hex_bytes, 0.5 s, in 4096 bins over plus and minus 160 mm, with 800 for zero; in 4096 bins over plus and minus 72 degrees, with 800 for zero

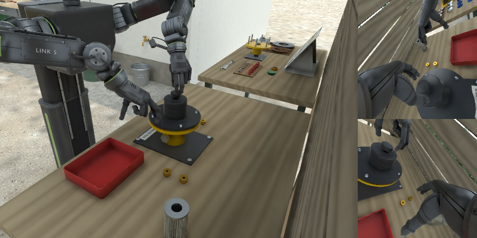R -98 369 619, 0 100 0, 100 0 0, 81, tips 12 -11 103, 20 89 104, 5 90 105, -8 34 55, -18 33 50. L 4 350 795, 0 100 1, -26 -1 97, 50, tips 13 -9 105, 20 -71 105, 6 -70 106, -9 -34 55, -18 -33 50. Base. Camera 572, 2 51 86, 100 -4 0

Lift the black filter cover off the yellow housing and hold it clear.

8048027FF8008008000008008008008008008008008008008008008008008008007FF8048EC800800800B017FF75B8018008AA8007FF886801800800800800800800800800800
